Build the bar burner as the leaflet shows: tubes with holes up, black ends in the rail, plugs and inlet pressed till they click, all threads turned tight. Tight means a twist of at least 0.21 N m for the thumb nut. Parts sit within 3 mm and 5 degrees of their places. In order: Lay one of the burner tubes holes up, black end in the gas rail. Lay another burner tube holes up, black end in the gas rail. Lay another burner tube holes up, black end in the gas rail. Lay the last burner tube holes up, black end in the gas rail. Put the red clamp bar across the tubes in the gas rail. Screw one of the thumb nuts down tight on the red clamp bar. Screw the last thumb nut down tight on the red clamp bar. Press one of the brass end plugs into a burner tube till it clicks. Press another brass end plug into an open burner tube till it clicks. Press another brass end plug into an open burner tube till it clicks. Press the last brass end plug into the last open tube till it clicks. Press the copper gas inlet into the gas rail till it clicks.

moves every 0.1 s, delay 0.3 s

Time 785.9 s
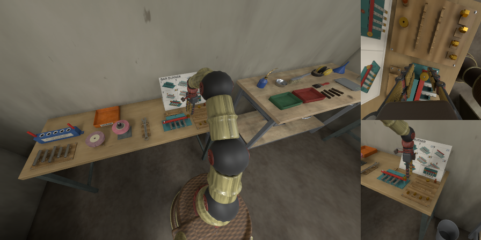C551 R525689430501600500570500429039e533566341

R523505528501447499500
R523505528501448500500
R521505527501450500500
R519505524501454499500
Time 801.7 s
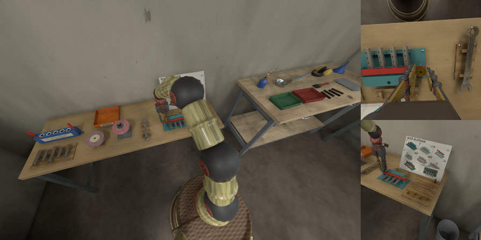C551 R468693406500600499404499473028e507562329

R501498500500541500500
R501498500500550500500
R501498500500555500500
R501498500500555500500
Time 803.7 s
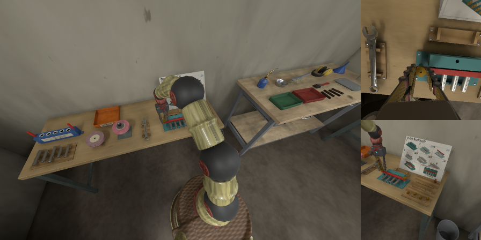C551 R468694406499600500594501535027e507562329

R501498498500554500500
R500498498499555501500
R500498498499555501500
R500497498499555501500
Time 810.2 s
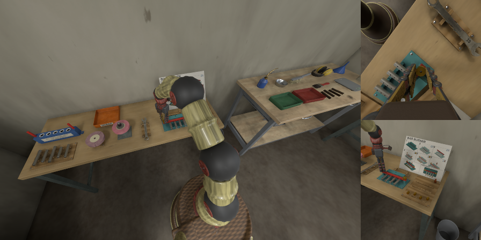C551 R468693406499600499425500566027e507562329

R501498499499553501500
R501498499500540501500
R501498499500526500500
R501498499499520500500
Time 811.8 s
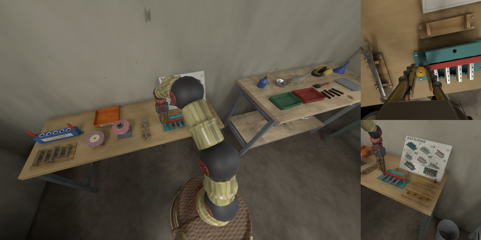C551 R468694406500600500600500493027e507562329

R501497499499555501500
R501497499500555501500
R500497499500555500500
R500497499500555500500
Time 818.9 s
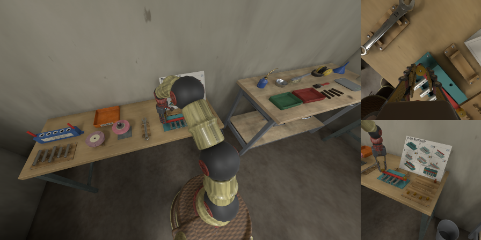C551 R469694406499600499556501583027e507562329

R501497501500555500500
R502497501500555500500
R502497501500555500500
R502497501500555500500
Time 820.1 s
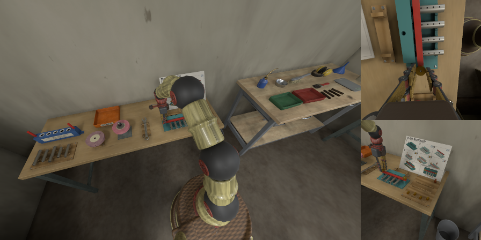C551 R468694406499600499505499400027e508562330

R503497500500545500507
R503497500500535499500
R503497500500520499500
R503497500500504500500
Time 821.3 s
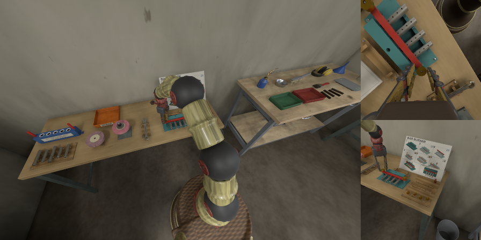C551 R468693406499600500488499401035e507562329

R502498500500446500500
R502498500500446500500
R501498499500446501500
R501499499501446501500
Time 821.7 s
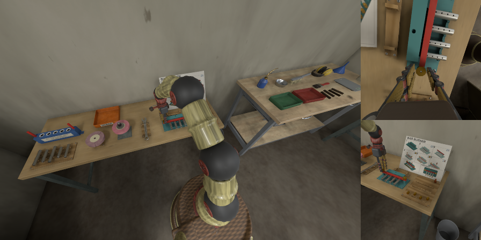C551 R469693406500600499565500424035e507562329

R502498499501446500500
R502498499500446500500
R501498500500446500500
R501499500501445500500
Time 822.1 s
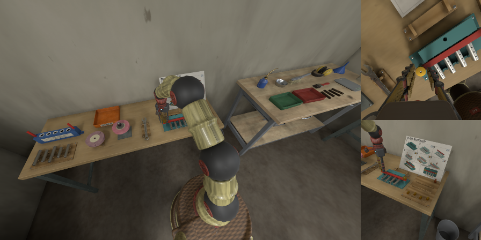C551 R469693406499600500600501495035e507562329

R501498499501445500500
R501498499500447500465
R501498499500456500500
R501499500500466500500
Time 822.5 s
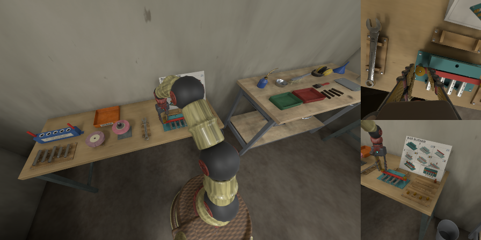C551 R469693406499600500572501570035e507562329

R501498500500481500500
hold
hold
R502498500501500501500
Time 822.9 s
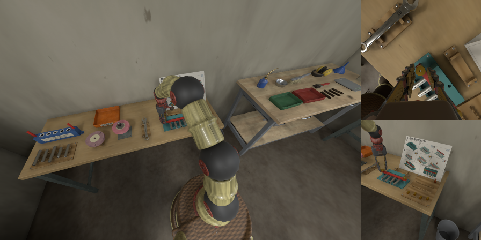C551 R468693406500600499529501596031e507562329

hold
hold
R502498500500512500500
R502498500500526500500
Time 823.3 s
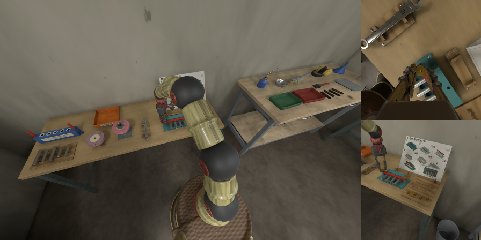C551 R468693406499600499528501596028e507562329

R502498500500540500500
R502498500500550500500
R502498500499555500500
R502498501499555500500
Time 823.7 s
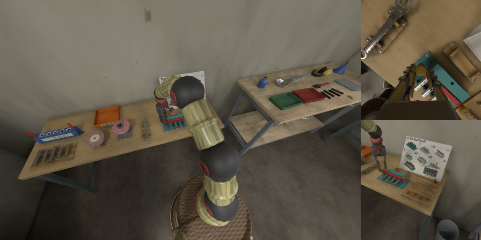C551 R469693406499600500558501581028e508562329

R502498501500549500500
R502498501500541500500
R502498501500532500500
R502498501500526500500
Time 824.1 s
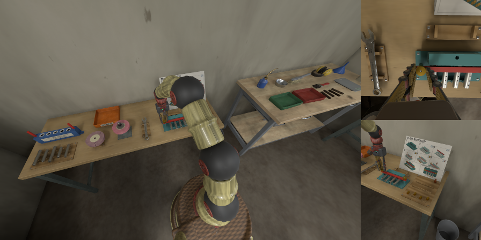C551 R469693406499600499598501517028e507562330

R502498501501522500500
R502498500501520499500
R502498500500520499500
R502498500500520500500
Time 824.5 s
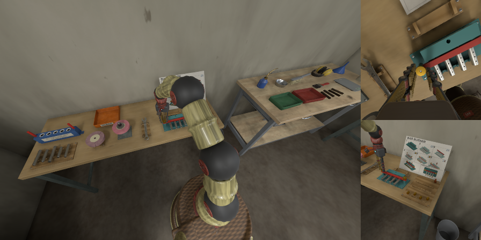C551 R468694406499600499597501477028e508562330

R502498500500519500500
R502498500500519500500
R502498500500519500500
R502498500500519500500
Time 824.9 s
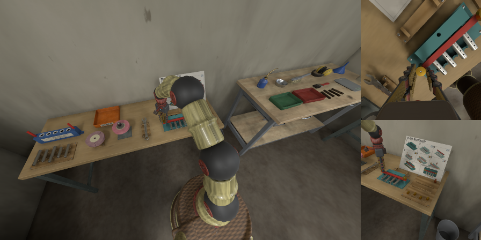C551 R468694406499600499587500451027e507562330

R502498500500519500500
R502498500500519500500
R502498500500519500500
R502498500500519500500
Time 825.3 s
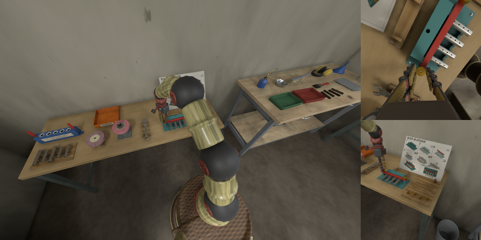C551 R469694406499600499570500429027e507562330

R502498500500515500500
R501498499500499500500
hold
R501498499500497500500
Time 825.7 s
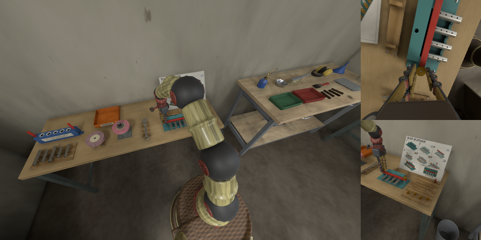C551 R469694406499600499551500414027e507562330

hold
hold
R501498499500504500500
R501498499500508500500
R501498499500511500500
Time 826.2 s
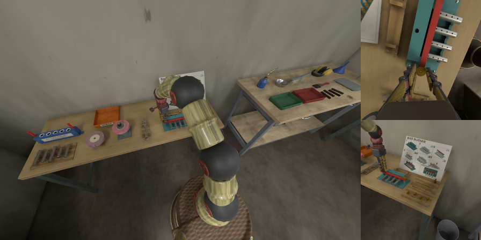C551 R468694406499600499555500417027e507562329

R501498499500511500500
R501498499500511501500
R501498499500511501500
hold
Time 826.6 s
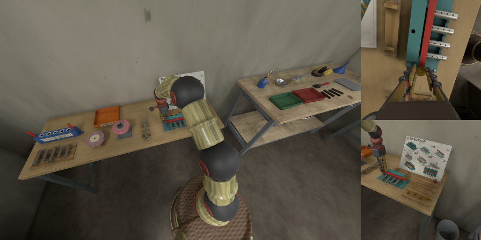C551 R468694406500600499544500410027e507562329

R500498499500503500500
hold
hold
R501498499500500500500
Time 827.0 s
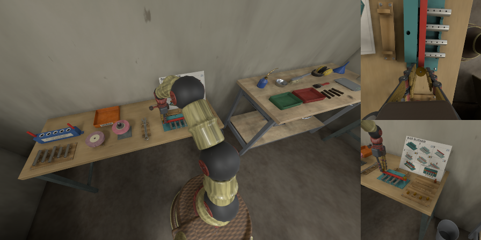C551 R468694406499600500536500407027e507562329

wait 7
R501498499500500500510
R501498499500500500509
R501498499500501501500
R500498500
hold
hold
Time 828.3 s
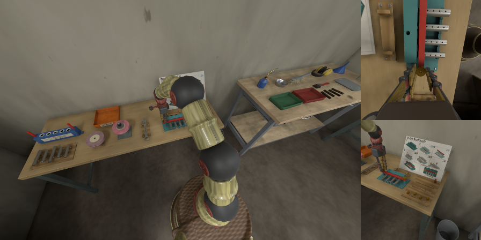C551 R469694406499600500536500407027e507562329

R502499499
hold
hold
hold
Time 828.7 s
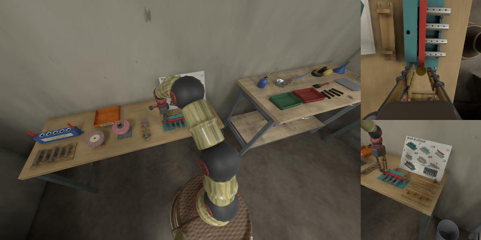C551 R468694406499600500535500406036e507562329

R501492499
R503485499500499500500
R510481499500495500500
R521484499500489500492
R537489500500480500500
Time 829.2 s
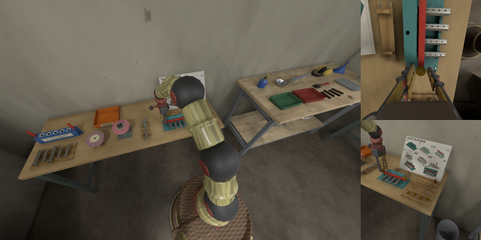C551 R468692406499600500535500406036e508561328

R552495499500472500500
R560500499500467500500
R563504499499465500500
R564507498499464499500
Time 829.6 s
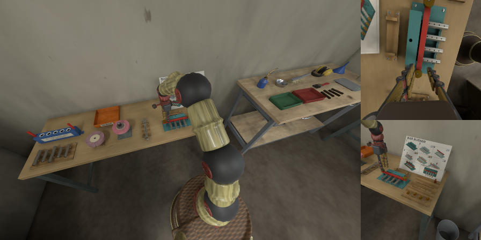C551 R480687406499600500555500417036e516556326

R563507499500464499500
R563507498500464499500
R562506498500464499500
R559506498500466499500
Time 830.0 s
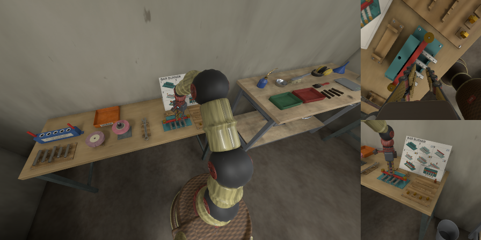C551 R506689406498600498590501456028e527554325

R555505499500468499500
R544505499500474499500
R533505499500481498500
R519506499500488498500
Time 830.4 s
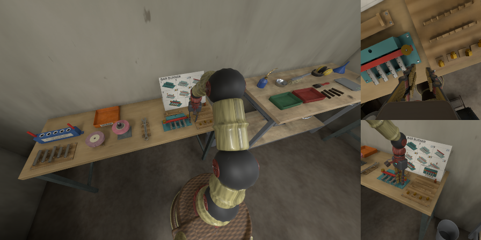C551 R532692405499600498600502506028e538555326

R508505499500494499500
hold
hold
R499499499
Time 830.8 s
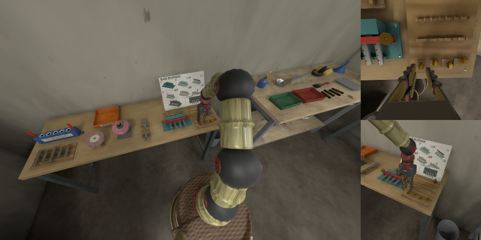C551 R544696405500600497595501531028e542556328

hold
hold
hold
R499498498
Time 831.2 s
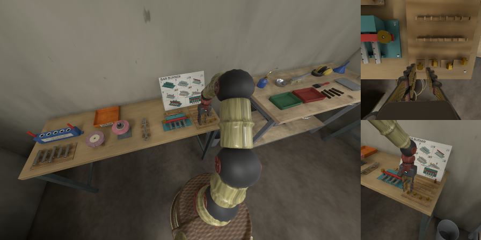C551 R545696405500600497595501532028e542556328

R498498498
hold
hold
hold
R499500498502501500500
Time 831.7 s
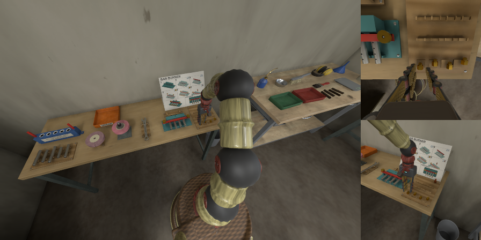C551 R544696405500600497595501532028e542556328

R499501498503502500500
R499504498502502501500
R500507499502501501500
R500510499
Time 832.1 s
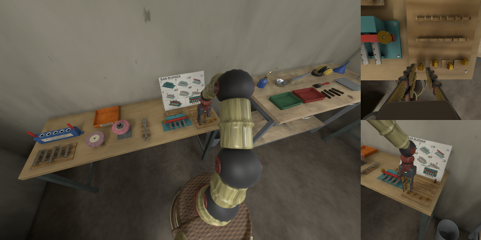C551 R544697405500600499595500530028e541556327

R499511499
R499509498
R500505498
R500501499
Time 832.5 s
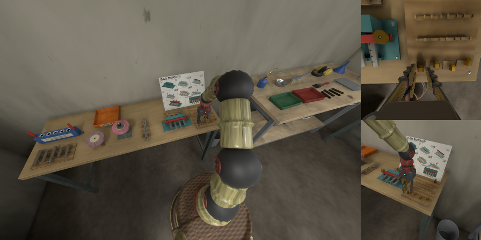C551 R544701405499600501596500530028e542558329

hold
hold
R500499498500500500472
hold
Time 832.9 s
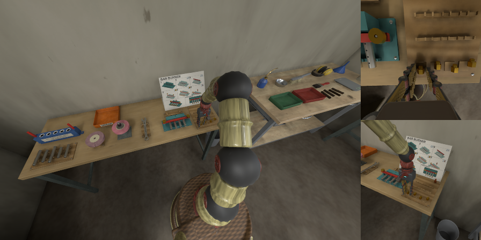C551 R544703405499600501596500530028e542559330

hold
R499498499
hold
hold
hold
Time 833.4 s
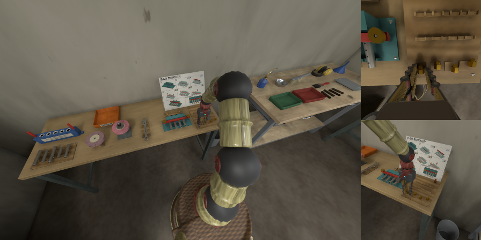C551 R544703405499600501596500530020e542559330

R500498499
hold
hold
R499492499
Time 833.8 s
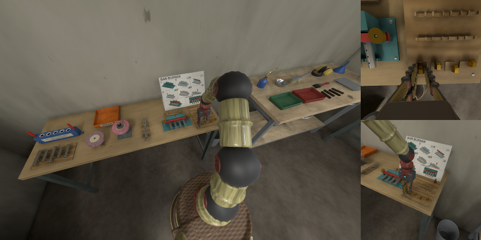C551 R544703405499600501596500530019e542559330

R496487497
R485484494
R471485489
R456487485
R446491481500501500500
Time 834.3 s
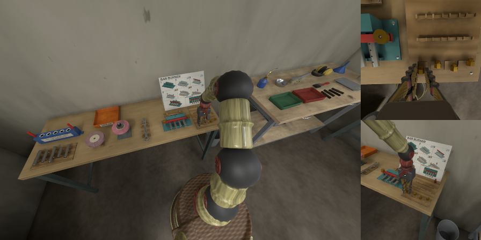C551 R541700403499600501596500530019e540556327

R441493480
R441493479
R441493479
R442495479
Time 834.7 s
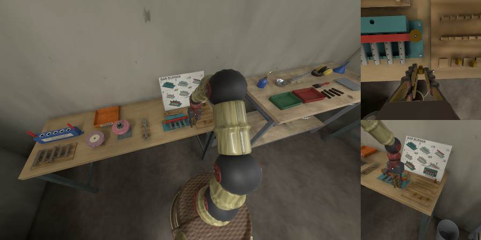C551 R520696397501600501596499529019e531552321

R447498481
R455502484
R468509489
R481514494
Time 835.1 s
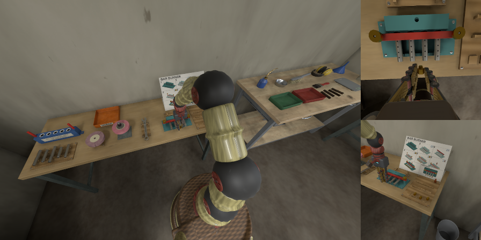C551 R496694388501600502596499529019e521551316

R492514497
R499510499
R501505499
hold
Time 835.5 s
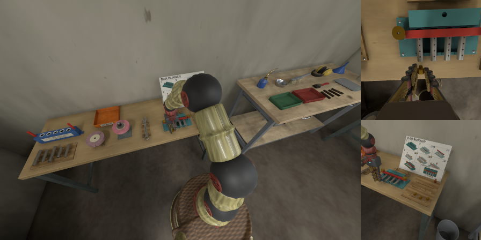C551 R486700385500600501596499529019e516554318

hold
hold
hold
hold
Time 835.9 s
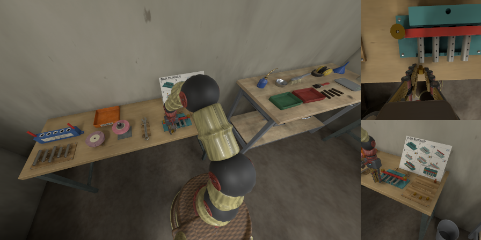C551 R485701385500600501596500529019e515555319

R503498500
hold
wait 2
R501499500
R501500501500501501500
